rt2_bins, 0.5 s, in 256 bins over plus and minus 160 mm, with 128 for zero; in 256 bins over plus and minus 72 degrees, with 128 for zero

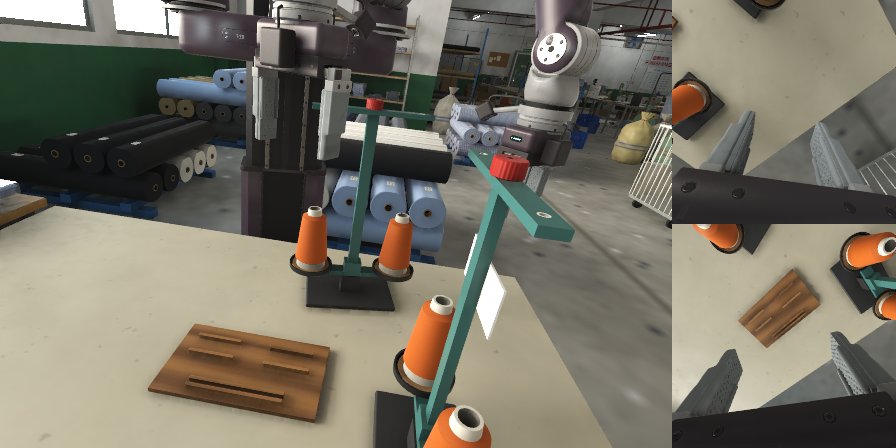R 490 6 362, 0 0 -100, 71 70 0, 94. L 435 356 269, 0 -1 -100, -40 92 -1, 60. Base. Camera 939 -12 460, -90 16 -42, 12 99 10

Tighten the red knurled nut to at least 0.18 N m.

1 128 128 128 128 128 128 1 128 128 128 128 128 128 93 128 128 128
